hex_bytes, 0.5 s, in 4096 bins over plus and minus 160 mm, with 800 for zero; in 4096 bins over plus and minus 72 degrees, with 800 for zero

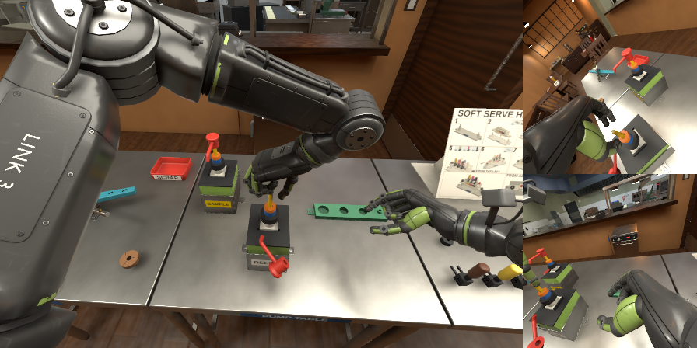R 238 387 278, -76 64 10, 14 1 99, 24, tips 16 20 125, 15 74 125, 6 43 74, -10 40 66, -21 39 59. L 19 342 314, -6 100 0, 97 6 -25, 31, tips 15 -24 124, 24 -70 125, 6 -69 125, -10 -40 67, -21 -39 60. Base. Head 11 43. Camera 1436, 0 68 73, 100 0 0

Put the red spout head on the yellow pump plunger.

8007FD7FF800800800C1480080080080080080080080080080080080080080080080F7F179E74489F784AED800800800800800800800800800800800800800800800800800800800800
